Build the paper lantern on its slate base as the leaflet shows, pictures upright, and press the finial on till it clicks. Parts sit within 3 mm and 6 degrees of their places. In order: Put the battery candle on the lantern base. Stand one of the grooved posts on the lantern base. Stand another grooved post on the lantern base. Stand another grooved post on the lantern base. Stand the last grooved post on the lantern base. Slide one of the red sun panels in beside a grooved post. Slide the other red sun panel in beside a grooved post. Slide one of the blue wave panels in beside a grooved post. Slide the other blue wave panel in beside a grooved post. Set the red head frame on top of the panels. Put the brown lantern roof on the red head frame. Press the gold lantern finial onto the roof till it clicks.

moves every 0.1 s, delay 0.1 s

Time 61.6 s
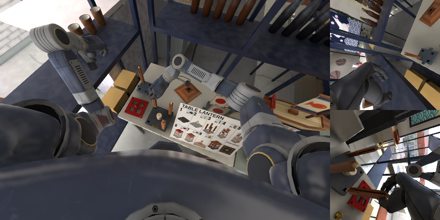C567 R485643335447582523460500408017t515531624i524562625m507562625r490542557l478541552e577591300 L420599364461587530439501421036t515479624i524428625m506428625r490460566l479461559e432616288 E508567

R501506499
R501502499
R501500499
R501500499
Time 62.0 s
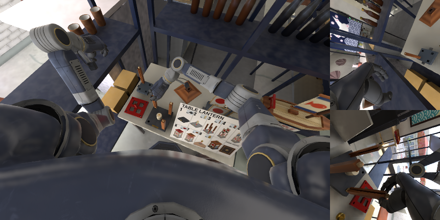C567 R485645335448582523460500408017t515531624i524562625m507562625r490542557l478541552e577592300 L420599364461587530439501420036t515479624i524428625m506428625r490460566l479461559e432616288 E508567

hold
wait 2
R499500498
R498501498
R499502499
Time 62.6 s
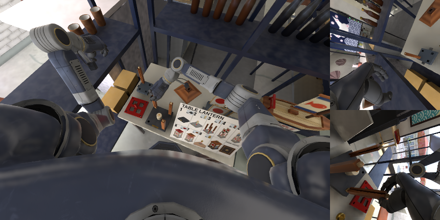C567 R485645335448582523460500408017t515531624i524562625m507562625r490542557l478541552e576592300 L420599364461587530439501420036t515479624i524428625m506428625r490460566l479461559e432616288 E508567

R500503499
R500504499
R501505499
R502507498500499501500
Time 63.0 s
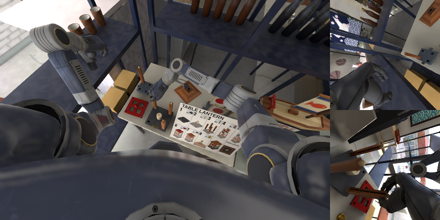C567 R484647335448582523460500408017t515531624i524562625m507562625r490542557l478541552e575593300 L420599364461587530439501420036t515479624i524428625m506428625r490460566l479461559e432616288 E508567

R502508498501498501500
R503507498501498501500
R503506499500498501500
R502504499m499495498
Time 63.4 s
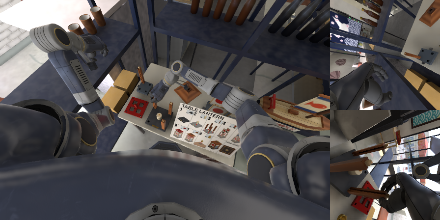C567 R485651335446581522463500407017t515531624i524562625m507562625r490542557l478541552e575595299 L420599364461587530439501420036t515479624i524428625m506428625r490460566l479461559e432616288 E508567

hold
R501500499
hold
hold
R501499498t501505499i500498500m500497499 L508504504500499500500
